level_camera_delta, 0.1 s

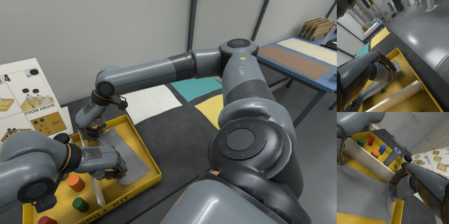R -253 457 345, -2 100 1, -85 -1 -52, 0, tips 20 46 120, 25 61 123, 6 47 124, -13 49 121. L -161 458 197, 0 100 0, -85 0 -53, 0, tips 18 -54 120, 25 -67 124, 6 -54 124, -14 -58 121. Base. Head -49 45. Camera 524, 0 70 71, 100 0 0

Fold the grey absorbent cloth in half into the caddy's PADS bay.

R501501500t502523487i499486494m500489494r500500500 L500502500500500500501t502485492i499511497m500505498r500500500 B500500500 E500500
